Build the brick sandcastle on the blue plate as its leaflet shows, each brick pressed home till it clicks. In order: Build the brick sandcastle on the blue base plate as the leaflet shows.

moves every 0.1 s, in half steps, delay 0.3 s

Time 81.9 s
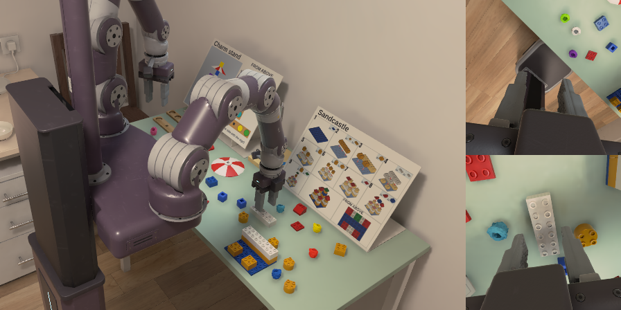C534 R542751554500600499421500438044e521637522 L453687589500600500594500467041e431574552

R496522500
R496532500
R496536498500498500500
R499532497
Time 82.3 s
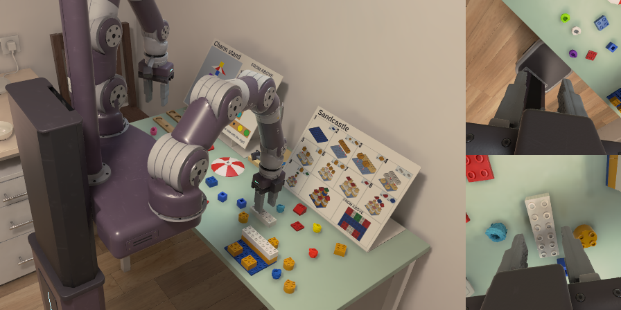C534 R542753553500600500421500438044e521637522 L453687589500600500594500467041e431574552

R499522497
R499510497
hold
hold
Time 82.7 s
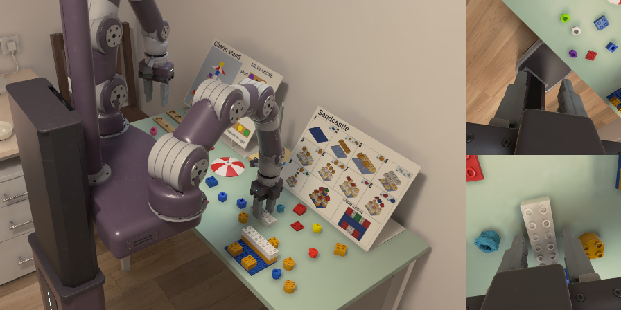C534 R541760554500600499422499438044e521644523 L453687589500600500594500467041e431574552

R501498498500500500460
R501498498500500500460
R498498499500500500461
R498498499
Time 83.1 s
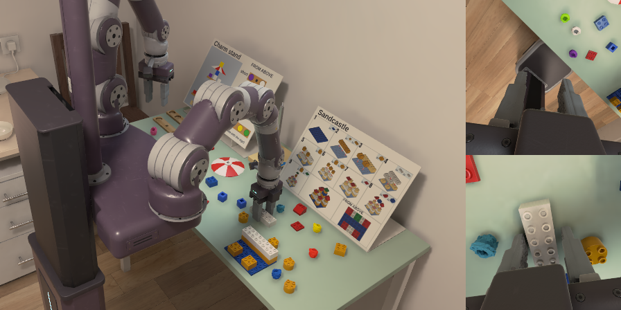C534 R541761553500600500422500438044e521645523 L453687589500600500594500467041e431574552

R499494497
R501474498
R501452498
R499438497
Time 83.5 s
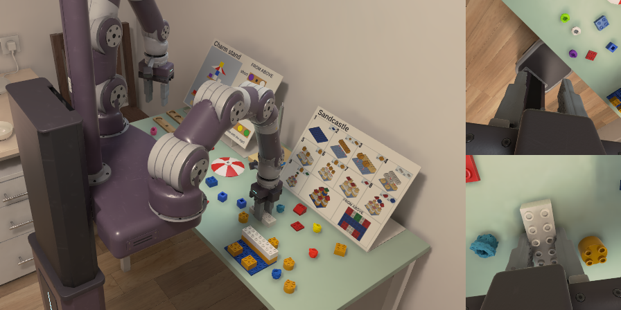C534 R541761554500600499422499438030e521645523 L453687589500600500594500467041e431574552

R499436497
R498458499
hold
hold
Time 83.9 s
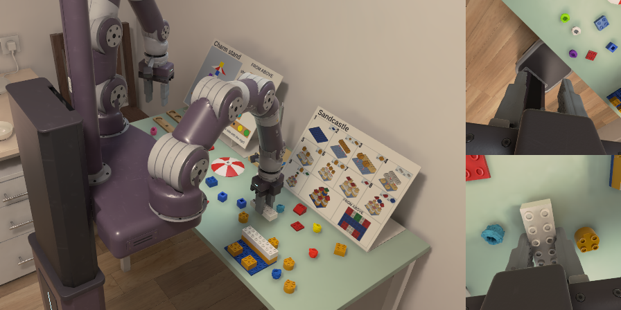C534 R541753553500600500422500438030e520638522 L453687589500600500594500467041e431574552

hold
R488486468
R474472433
R463472404500502500500
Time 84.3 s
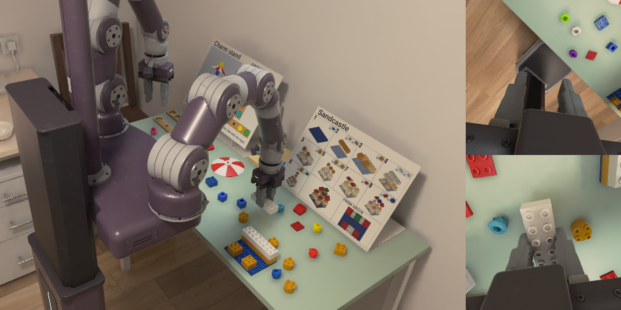C534 R541748554500600499422499438030e520633521 L453687589500600500594500467041e431574552

R458482386
R457486379
R455486378499502502500
R456490381
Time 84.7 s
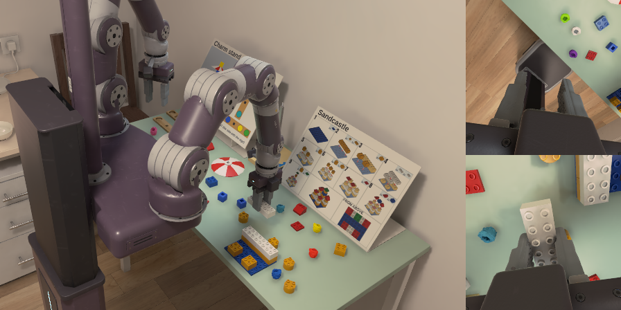C534 R537744542500600500421500438030e519625516 L453687589500600500594500467041e431574552

R458498390e498488446 Le500498500
R470524427e509518476
R485546465e526542510
R494536489500500500500
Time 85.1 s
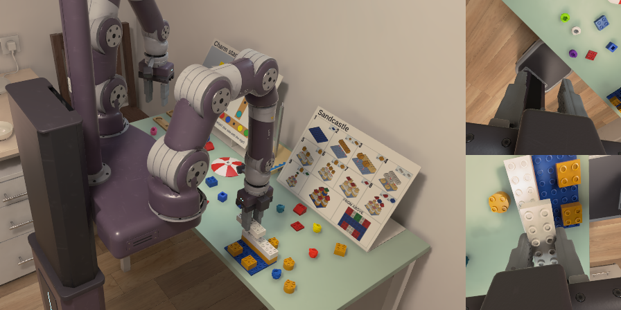C534 R528742516500600501421500439030e518617505 L453687589500600500594500467041e431574553

R499512497
hold
hold
hold
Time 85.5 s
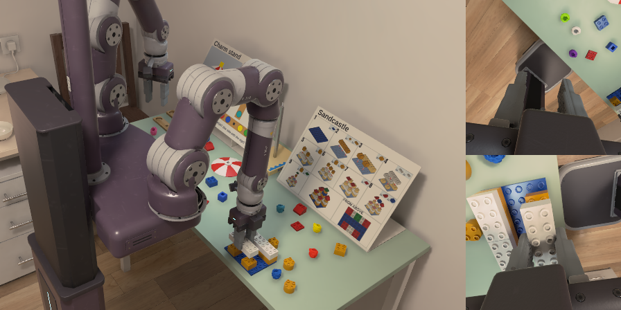C534 R524748506499600499421499439030e522622503 L453687589500600500594500467041e432574553

R500500500
R500506500
R498516499
R499522497
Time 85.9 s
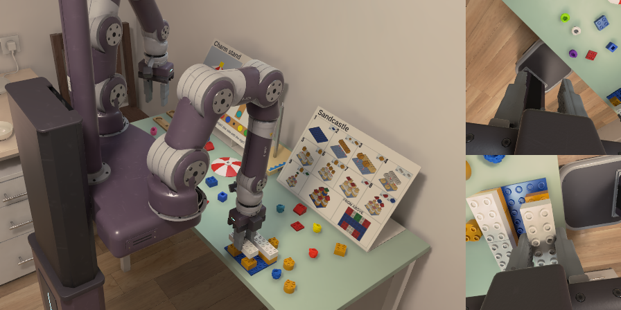C534 R524749506500600500421500439030e522622503 L453687589500600500594500467041e432574553

R499520497
R499516497
R498512499
R498508499
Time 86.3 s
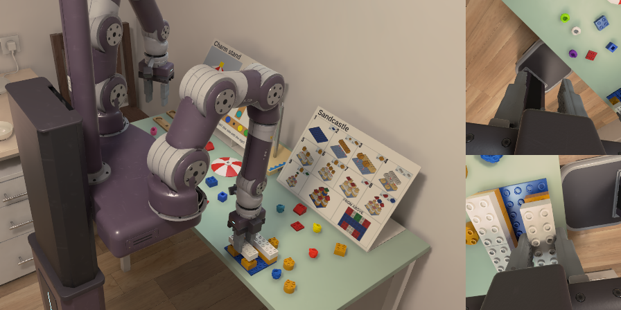C534 R524752506500600500421500439030e523625504 L453687589500600500594500467041e432574553

hold
hold
R499506497
R499512497
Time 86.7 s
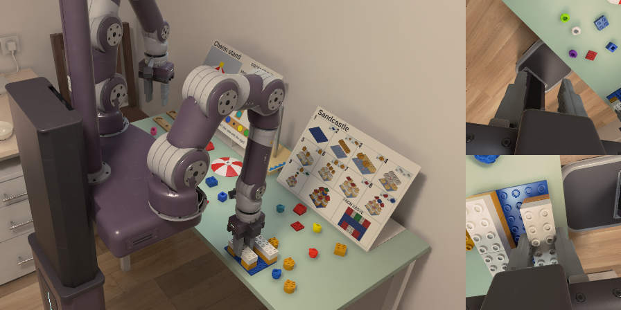C534 R524755506500600500421500439030e523628505 L453687589500600500594500467041e432574553

R499516497
R499518497
hold
R497514497
hold
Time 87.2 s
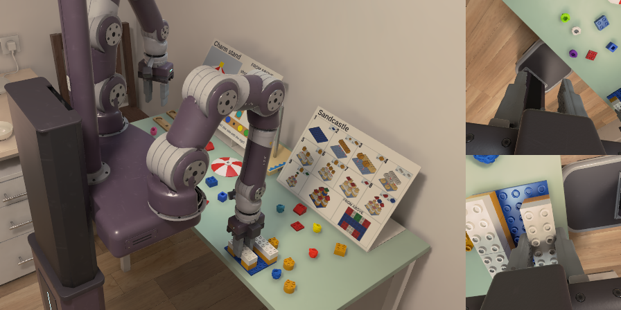C534 R524756506500600500421500439030e524629505 L453687589500600500594500467041e432574553

hold
R499508497
R499502497500500500500
R499500497
R501500498500500500511
hold
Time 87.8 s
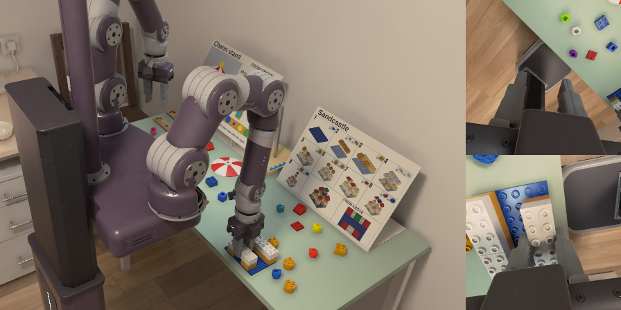C534 R524756506501600500421500439030e524629505 L453687589500600500594500467041e432574553

hold
R498498499
hold
hold
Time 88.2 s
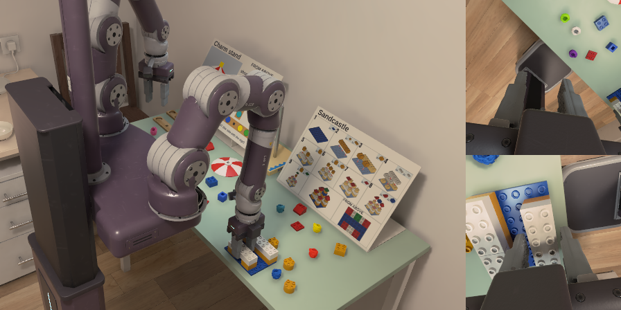C534 R524756506500600500421500439041e524629505 L453687589500600500594500467041e432574553

hold
R501468498500494500500
R500438500500486500503
R502432501500468500500
R508442506500450500500
R526468516499440502500e517470510 Le500500500
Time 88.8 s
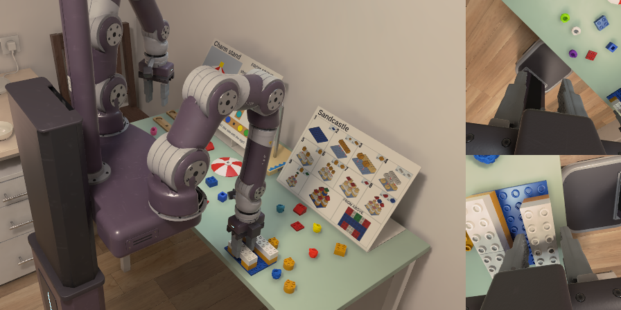C534 R525753506501600500422500438041e523627504 L453687589500600500594500467041e432574553

R542492528499438502500e537494524 Le498500499
R550506534499440502500e545506532 Le500502500
R550510534500440500500e547510532 Le500502500
R549510533500440500500e544512529 Le500502500
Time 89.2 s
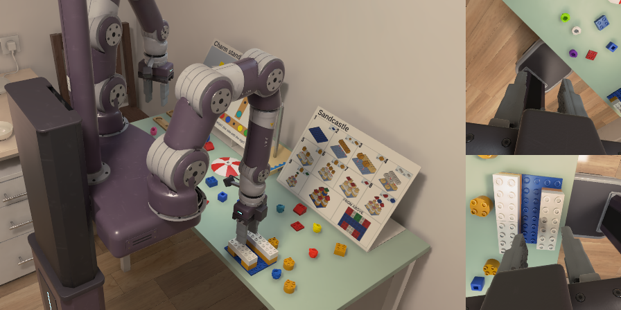C534 R527741508501600500446500416044e523615503 L453687589500600500594500467041e432574553

R547510532501440498500e532514521 Le500502500
R549510533501440498500e521518512 Le500502500
R548514531501442498500e514522504
R534530522502442501500e514536504 Le498502499
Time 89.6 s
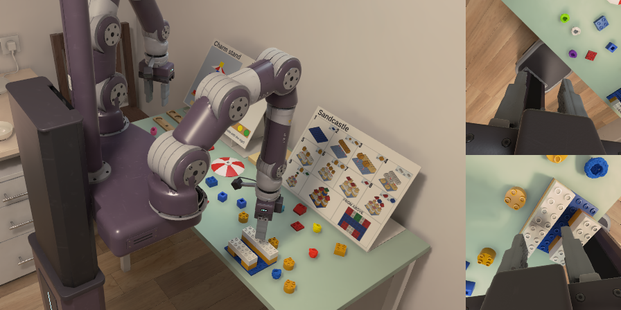C534 R538743516499600500489499401044e532617510 L453687589500600500594500467041e432574553

R517542512502446501500e515544507
R507528503501468498500e510528507
R500508500501490498500
R498498499
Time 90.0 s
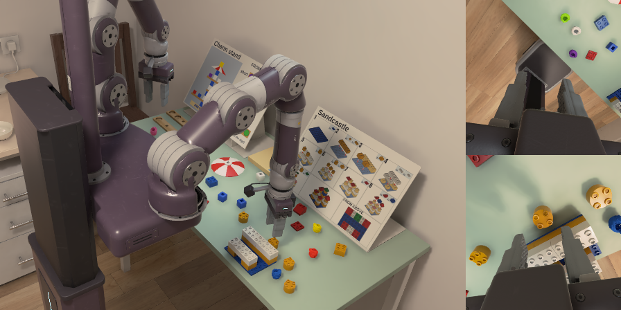C534 R547748522500600500533500405044e536623512 L453687589500600500594500467041e431575552

hold
R499500497
R500512496500498500500
R501524494500496500500
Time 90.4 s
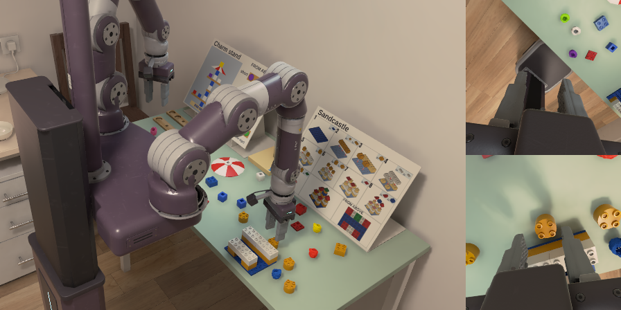C534 R548752523500600500546500411044e537627513 L453687589500600500594500467041e432574553

R499534493
R500536496
R499532497
R498522499
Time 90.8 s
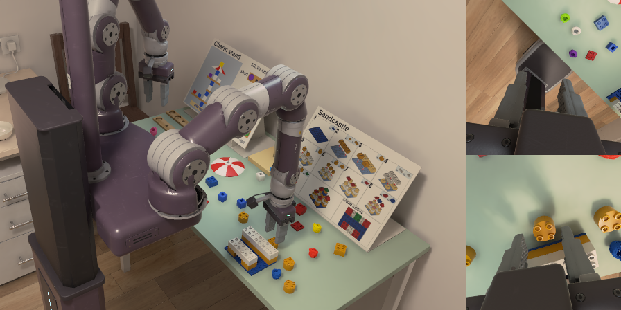C534 R548754522500600500547500412044e538629513 L453687589500600500594500467041e432574553

R498510499
hold
hold
R498498499500500500460
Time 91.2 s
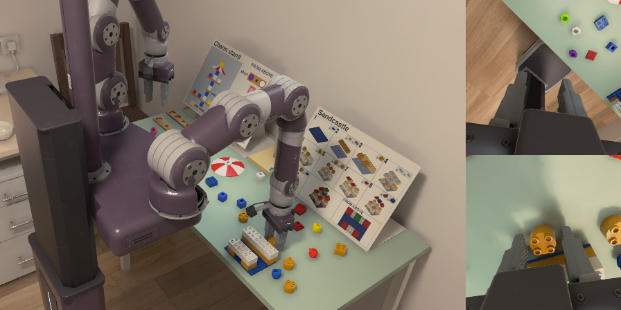C534 R548761522500600500547500412044e539636514 L453687589500600500594500467041e432574553

R498498499500500500460
R500498500500500500461
hold
R499494497
